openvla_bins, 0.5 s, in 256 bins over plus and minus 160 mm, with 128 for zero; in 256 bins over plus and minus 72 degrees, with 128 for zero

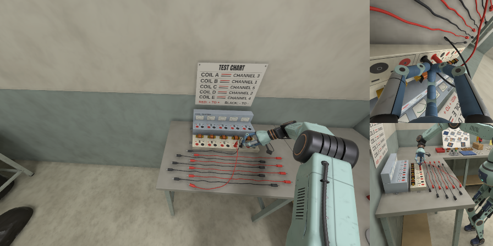R 384 131 800, -71 39 58, -66 -65 -37, 3, tips 0 -11 144, 7 5 142, -7 5 142. Base. Camera 691, 0 -75 -66

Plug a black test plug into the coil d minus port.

130 134 132 128 128 128 0 128 128 128 128 128 128 128 128 128 128 128 128
